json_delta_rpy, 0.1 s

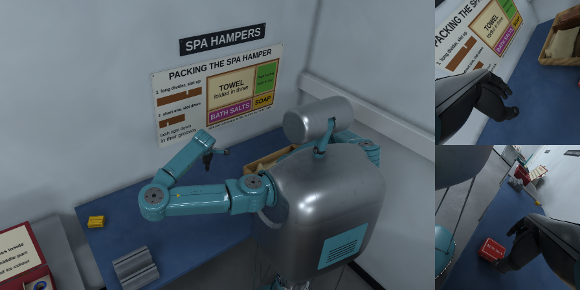R 288 15 83, 0 0 -100, 8 100 0, 44, tips 15 7 124, 15 87 125, 6 44 74. L 367 260 333, -1 0 -100, -93 36 1, 30, tips 15 -24 124, 21 -69 125, 4 -69 125. Base. Camera -571 654 1200, 72 -34 -60, -41 -91 2

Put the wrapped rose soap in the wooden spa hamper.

{"right": {"position": {"x": -0.2, "y": 1.8, "z": -3.1}}, "left": {"grip": 0.32}}
